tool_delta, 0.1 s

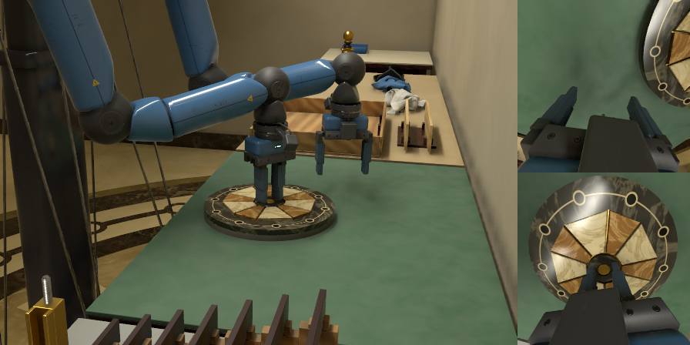R 27 442 1212, 0 100 0, 82 0 58, 30. L 194 430 1356, 0 100 0, -100 0 -9, 94. Base. Camera 487, 0 31 95, 100 -1 0

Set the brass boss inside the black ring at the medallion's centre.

R499495494500500500540 B500500500
